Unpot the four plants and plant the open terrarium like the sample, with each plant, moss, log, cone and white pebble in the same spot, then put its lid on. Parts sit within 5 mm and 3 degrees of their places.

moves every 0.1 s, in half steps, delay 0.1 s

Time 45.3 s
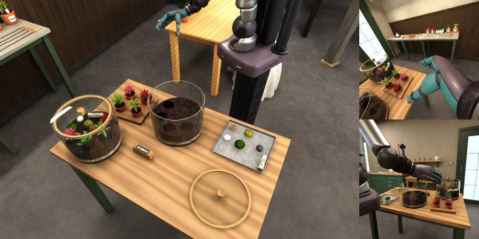C548 R476653542465564431407486534096t515488623i521606624m504606625r487607622l472604602e564560536

hold
B503504500
B509514500
B515524500
B517527500
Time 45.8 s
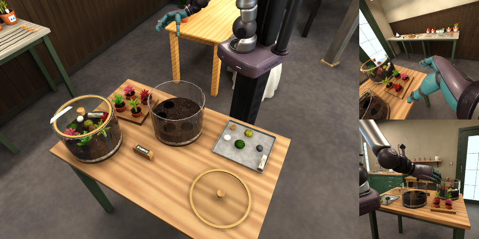C548 R476653539465563431407486534096t515488623i521606624m504606625r487607622l472604602e564560533

B512519500
hold
hold
hold
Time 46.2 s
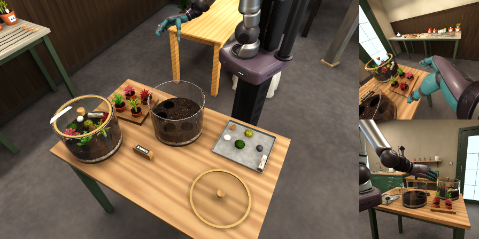C548 R477653529465564431407486534096t515488623i521606624m504606625r487607622l472604602e565560524

hold
hold
hold
hold
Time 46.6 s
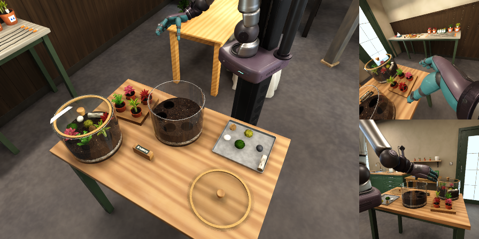C548 R477653531465564431407486534096t515488623i521606624m504606625r487607622l472604602e565560524

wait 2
Rr500499500
Ri501500500m501500500r500480501l501492504
Ri502500500m502500500r501448487l503463506
Ri502500500r502438457l507439486
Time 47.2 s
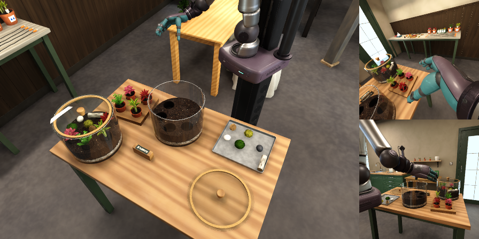C548 R477653531465564431407486534096t515488623i522605624m505606625r487593623l472599605e565560524

Rr502459447l506447460
Rr502486461l504474456
Rr501499487l500496474
Rr500500498l500500492
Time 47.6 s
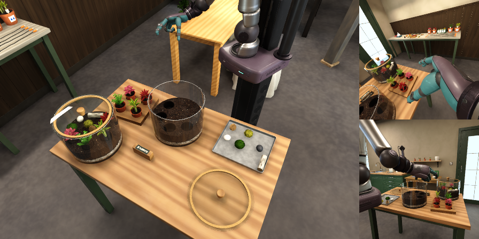C548 R477653531465564431407486534096t515488623i523606624m506606625r490540569l479538567e565560524

Rr500500498l501500498
Rr500500497l501501496
R499500499501498499500l500501497
R499502496503494497500l500500498
R496504493506492497500l500500499
R496504490507488496500
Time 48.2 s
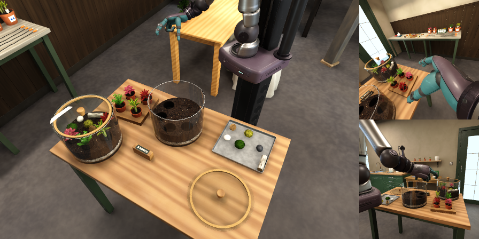C548 R476653530466564431407486533096t515488623i523606624m506606625r490540566l479539560e565560524

R492504489509486494500
R492506486511482492500
R489508486514480492500
R489510486519478490500
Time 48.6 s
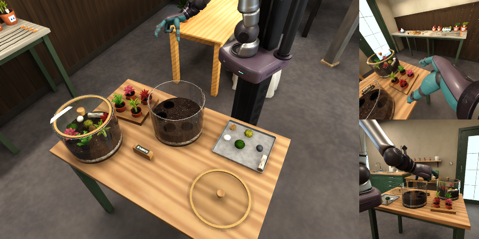C548 R476655529474569432404488525096t515488623i523606624m506606625r490540566l479539560e563560525

R489510486521476490500
R487512487523474489500
R483512488526474489500
R480512491530472488500e479502493
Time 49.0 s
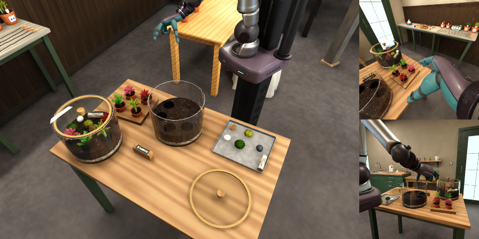C548 R474657526487577438401491510096t515488623i523606624m506606625r490540566l479539560e561560525

R480512494534472489500e479502490
R477512497537470489500e478504488
R475512503540470489500e477504491
R472512508544472488500e475504491
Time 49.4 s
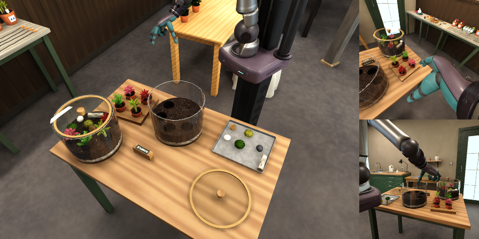C548 R471659525502588453400498492096t515488623i523606624m506606625r490540566l479539560e558560524

R469510514547472491500
R467508518550474494500
R464508524552474494500
R460506528554476495500
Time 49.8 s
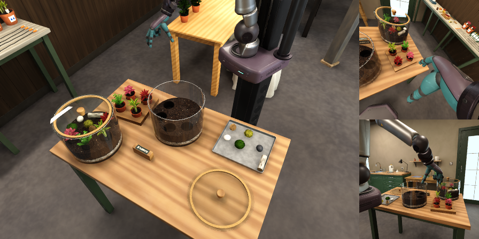C548 R466662528514597479403509476096t515488623i523606624m506606625r490540566l479539560e553561522

R456502532557476498500
R450498535557476501500e472508486
R444494535558476505500e472510488
R437488533558476508500e470510487
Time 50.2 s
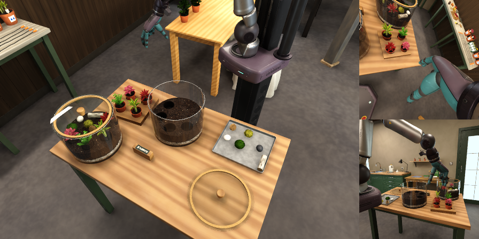C548 R459663535517598513408520467096t515488623i523606624m506606625r490540566l479539560e548562519

R430480529558476511500e470510484
R422472520558474513500e469512480
R415464510556472518500e471512478
R408456497555468522500e471514476
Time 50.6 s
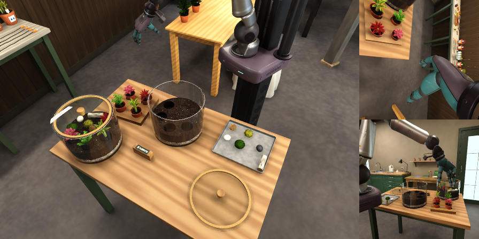C548 R447660541508588547411528463096t515488623i523606624m506606625r490540566l479539560e543564517

R404448482553464523500e472514474
R400442466553460526500e472514471
R397438449549458527500e472514471
R395434432546456530500e474516470
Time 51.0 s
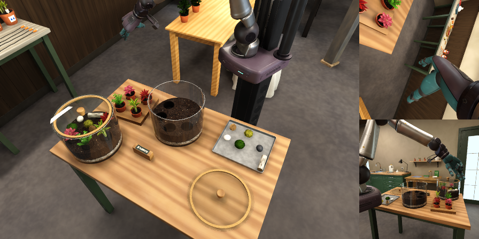C548 R430651540486569571416530455096t515488623i523606624m506606625r490540566l479539560e538567513

R395432415541456533500e472518469
R397430397534454534500e472520466
R397430377522454537500e471522464
R398434362507454538500e465526464
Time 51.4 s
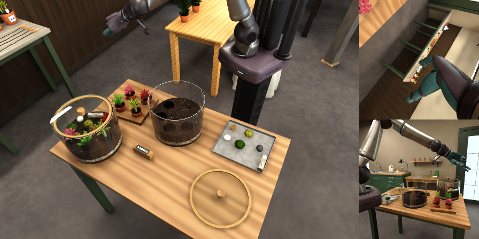C548 R410639527456544578424528441096t515488623i523606624m506606625r490540566l479539560e533570508

R404442356488456537500e462530464
R415454362471460528500e462530467
R431466375459466518500e462532473
R445476389452472508500e464532477
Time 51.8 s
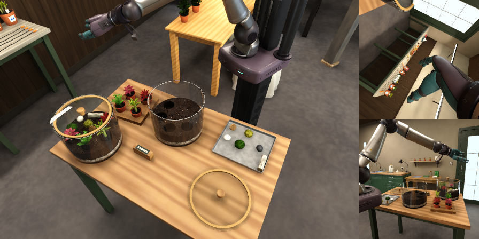C548 R392629502430534563437511423096t515488623i523606624m506606625r490540566l479539560e527574502

R456484403448476501500e465532481
R467492412448478492500e466530483
R474498419448482487500e466530488
R483504425451484481500e468530490
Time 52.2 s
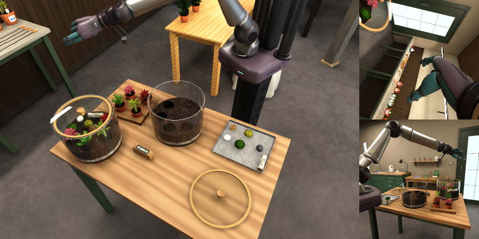C548 R383627483421547539449486415096t515488623i523606624m506606625r490540566l479539560e521579499

R490508432454488475500e469530491
R497512439458490471500e469530491
R502518445462492470500e472530491
R506522452465494467500e472530491
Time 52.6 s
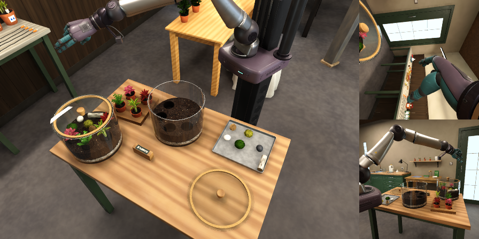C548 R381628470426565518453470417096t515488623i523606624m506606625r490540566l479539560e516584497

R510522456469498466500e475530491
R513524462472500466500e476528493
R513524468475502466500e477528491
R516526473478504466500e479526493
